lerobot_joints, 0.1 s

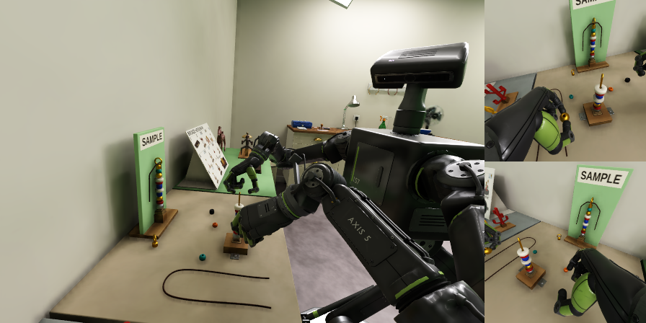R joints 53 48 -45 126 58 -72 68, 449 -90 110, -5 50 -86, 99 10 0, 25, tips 16 19 107, 16 75 108, 6 44 74, -10 40 66, -22 39 60. L joints 57 54 -53 133 51 -79 83, 433 121 101, 3 -42 -91, -100 -8 0, 6, tips 18 -31 106, 18 -61 108, 6 -43 66, -10 -40 58, -21 -40 53. Torso joints 296. Base. Camera 494 584 408, -5 -96 -26, -100 4 6
{"right_j1.pos": 52.5, "right_j2.pos": 48.1, "right_j3.pos": -45.5, "right_j4.pos": 125.6, "right_j5.pos": 58.3, "right_j6.pos": -72.5, "right_j7.pos": 68.2, "right_grip.pos": 26, "right_thumb_x.pos": 15.9, "right_thumb_y.pos": 19.2, "right_thumb_z.pos": 106.6, "right_index_x.pos": 16.3, "right_index_y.pos": 74.6, "right_index_z.pos": 107.6, "right_middle_x.pos": 6.0, "right_middle_y.pos": 43.5, "right_middle_z.pos": 74.1, "right_ring_x.pos": -10.1, "right_ring_y.pos": 40.5, "right_ring_z.pos": 65.9, "right_little_x.pos": -21.8, "right_little_y.pos": 39.2, "right_little_z.pos": 59.7, "left_j1.pos": 57.1, "left_j2.pos": 53.6, "left_j3.pos": -52.6, "left_j4.pos": 133.2, "left_j5.pos": 51.2, "left_j6.pos": -78.6, "left_j7.pos": 82.6, "left_grip.pos": 6, "left_thumb_x.pos": 17.9, "left_thumb_y.pos": -31.4, "left_thumb_z.pos": 106.4, "left_index_x.pos": 18.0, "left_index_y.pos": -60.9, "left_index_z.pos": 107.7, "left_middle_x.pos": 6.2, "left_middle_y.pos": -43.2, "left_middle_z.pos": 65.8, "left_ring_x.pos": -9.5, "left_ring_y.pos": -40.0, "left_ring_z.pos": 58.5, "left_little_x.pos": -21.2, "left_little_y.pos": -40.1, "left_little_z.pos": 52.8, "t1.pos": 296.0, "forward.pos": 0.0, "left.pos": 0.0, "turn_left.pos": 0.0}

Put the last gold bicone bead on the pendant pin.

{"right_j1.pos": 52.5, "right_j2.pos": 48.1, "right_j3.pos": -45.4, "right_j4.pos": 125.6, "right_j5.pos": 58.4, "right_j6.pos": -72.4, "right_j7.pos": 68.2, "right_grip.pos": 26, "right_thumb_x.pos": 15.8, "right_thumb_y.pos": 19.3, "right_thumb_z.pos": 106.6, "right_index_x.pos": 16.4, "right_index_y.pos": 75.4, "right_index_z.pos": 107.7, "right_middle_x.pos": 6.2, "right_middle_y.pos": 43.8, "right_middle_z.pos": 73.8, "right_ring_x.pos": -10.1, "right_ring_y.pos": 40.5, "right_ring_z.pos": 66.1, "right_little_x.pos": -21.5, "right_little_y.pos": 39.3, "right_little_z.pos": 59.7, "left_j1.pos": 65.4, "left_j2.pos": 46.4, "left_j3.pos": -51.1, "left_j4.pos": 129.4, "left_j5.pos": 57.2, "left_j6.pos": -85.6, "left_j7.pos": 81.7, "left_grip.pos": 0, "left_thumb_x.pos": 18.2, "left_thumb_y.pos": -35.1, "left_thumb_z.pos": 103.7, "left_index_x.pos": 19.0, "left_index_y.pos": -53.7, "left_index_z.pos": 104.5, "left_middle_x.pos": 6.2, "left_middle_y.pos": -43.2, "left_middle_z.pos": 64.2, "left_ring_x.pos": -9.5, "left_ring_y.pos": -40.8, "left_ring_z.pos": 56.9, "left_little_x.pos": -21.0, "left_little_y.pos": -40.7, "left_little_z.pos": 51.9, "t1.pos": 296.1, "forward.pos": 0.0, "left.pos": 0.1, "turn_left.pos": 0.0}
